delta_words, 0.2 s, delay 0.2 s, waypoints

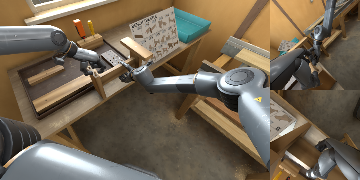R -72 518 546, -65 2 76, 2 100 -1, 63, tips 17 7 124, 27 87 125, 6 87 124, -16 87 121. L -187 426 416, 3 100 -5, -90 0 -44, 9, tips 17 -27 107, 25 -62 109, 6 -44 67, -13 -42 60. Base. Camera 1465, 0 80 60, 100 0 0

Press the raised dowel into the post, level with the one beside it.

R down 2 tipaway 0 close 15t505549487i501474496m497484497r496494500 L left 1 up 9 open 1t501499500i500497500m500500508r500501506 B500500500
